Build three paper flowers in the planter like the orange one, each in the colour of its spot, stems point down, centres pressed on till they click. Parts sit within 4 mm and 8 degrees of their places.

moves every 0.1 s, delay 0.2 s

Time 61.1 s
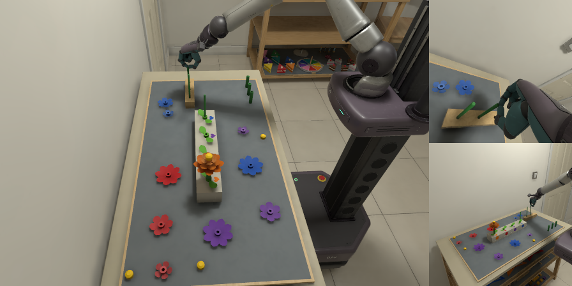C546 R477668522493600503408492537000t517539605i519551607m506544567r490541560l479540554e580569507

R502445498t501503499i501497499m500500499r500501499l500501500
R502441496m500500498r499501498l500501499
R503439490t501504499i501496498m500500497l500501498
R504440483t501505498i501495497r500501498e518480490
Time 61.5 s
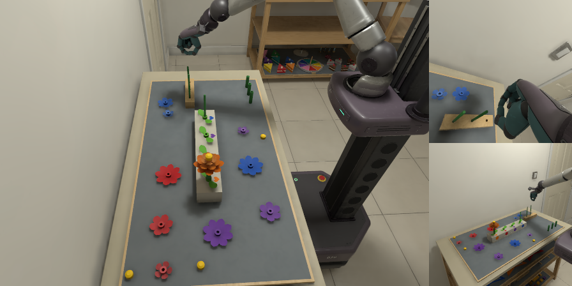C546 R477648522493600503408492537000t518539605i520550607m506544566r490542559l478541554e589562508

R507445473500499500500t501506498m500501498r500501498l500501498e516478484
R508451464t500502500i499498499m500501498r500501498e515477480
R510460454500498500500m500500501r500500501l501500501e514478477
R512469448i499499499m500499503r500499502l501499502e513479475
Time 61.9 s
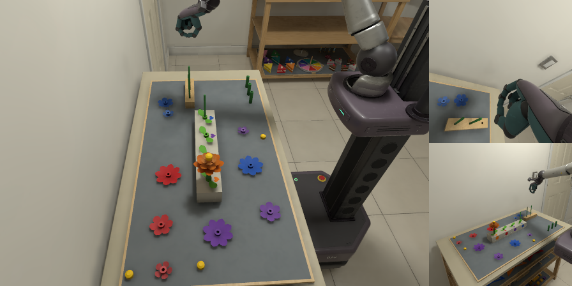C546 R479627514492600503407492537000t518540606i521550607m506545563r490543556l478542551e595554503

R513480443499498500500m500499504r500499503l501499503e511481474
R513488441500498500500r500499502l500499502
R513497440500498500500m500500502
R514504440500498500500t500501499r500499501
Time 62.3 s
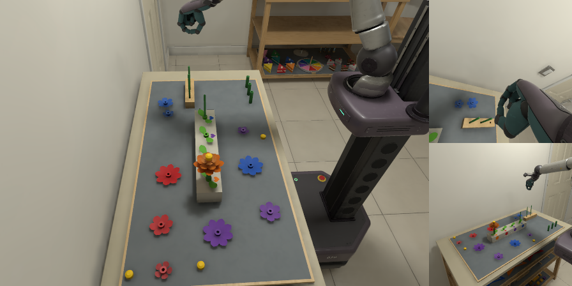C546 R483619494492600503406492534000t517539606i520551608m506544567r490542559l479541554e599547494

R514511441499498500500
R513516442499498500500
R512522444500498500500
R512527446500498500500
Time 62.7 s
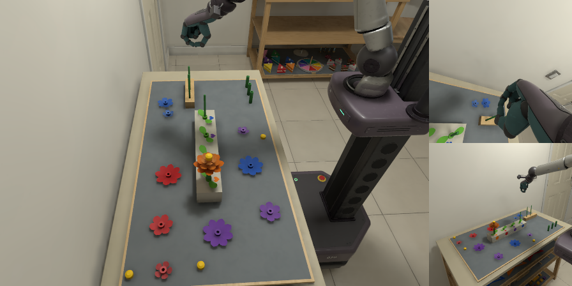C546 R487622472492600503406492532000t517539606i520551608m506544568r490541560l478540554e600543485

R512532449
R511536453500498500500
R509538461
R507538470e480508483
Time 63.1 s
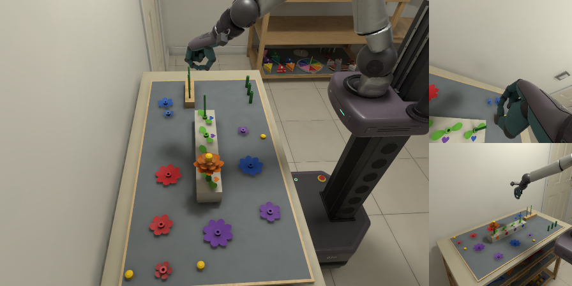C546 R491633453492600503405491530000t517539606i520551608m506544568r490541560l478540554e595544478

R505532481
R504525489
R503517495
R502512498
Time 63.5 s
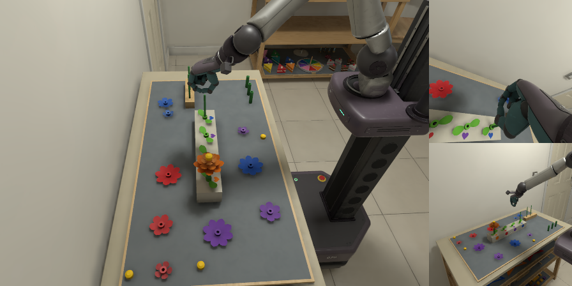C546 R493646444492600503405491529000t517539606i520551608m506544568r490541560l478540554e589546473

R501508500
R501505501
hold
R501500501
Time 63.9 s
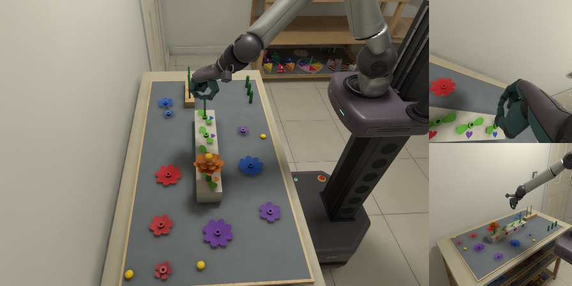C546 R493649444492600503405492529000t517539606i520551608m506544568r490541560l478540554e587547472

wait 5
R500499504499499500500i500500499m500500501r500500501l501500501
R499499510t500497500i499505500m500500503r500500502l501499502
R497499520500499500500t500493502i498510500m500500505r500498503l500499504
R495498530500498500500t500492501i498511500m500500502r500498504l500499504
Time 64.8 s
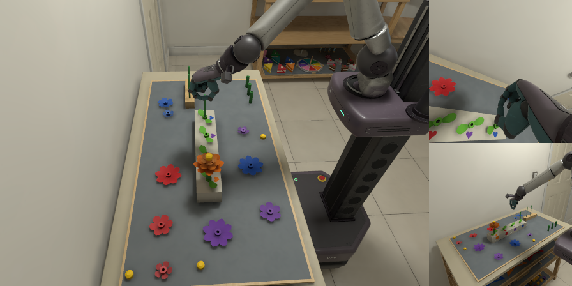C546 R493650444492600502405492529000t517539606i520551607m506544568r490541561l479540555e587548473

R492498542500497500500m500500502r500499503
R490498553500497500500m500500502
R488499560500496500500r500501501
R488500564500496500500r500501501
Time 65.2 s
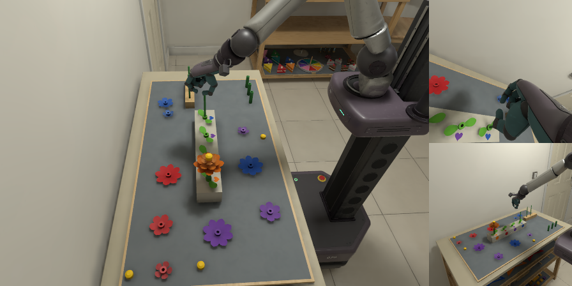C546 R491649456492600502404492526007t517531607i518563607m506544572r490539565l479539559e588548479

R487501565499496500500
R487502565499496501500
R487503566500496501500
R488505565500495501500
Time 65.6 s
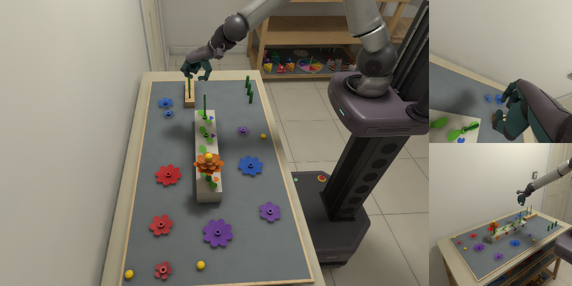C546 R486650478493600501403493522008t517531607i518563607m506544574r490540566l479539559e589552494

R488508565500496500500
R488511563500496500500e502537548
R489515557500496500500e501538541
R491518549500496500500
